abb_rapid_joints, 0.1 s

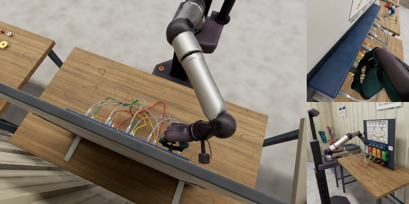R joints -3 63 58 46 92 -98 -50, 730 131 297, 32 2 -95, 6 -100 0, 2, tips 18 34 106, 18 58 109, 7 45 63, -10 43 56, -22 42 51. Torso joints 700. Base. Camera 837 104 998, -34 -14 -93, -38 93 0
MoveAbsJ [-2.6,62.5,57.6,45.6,91.7,-97.7,-49.7], vmax, fine, tool0;
g_MoveTo 2.3;
Set_thumb [18.1,33.8,106.4];
Set_index [18.2,57.5,108.7];
Set_middle [6.7,44.7,62.8];
Set_ring [-10.3,42.8,55.7];
Set_little [-22.0,42.1,50.6];
Set_torso [699.7];
Set_base [0.0,0.0,0.0];

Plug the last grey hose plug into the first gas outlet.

MoveAbsJ [-2.5,62.4,57.6,45.8,91.8,-97.7,-49.6], vmax, fine, tool0;
g_MoveTo 6.4;
Set_thumb [18.1,29.8,106.4];
Set_index [17.2,61.5,108.7];
Set_middle [6.7,44.8,62.7];
Set_ring [-10.6,42.2,56.2];
Set_little [-21.5,42.1,50.7];
Set_base [-0.2,0.0,0.0];
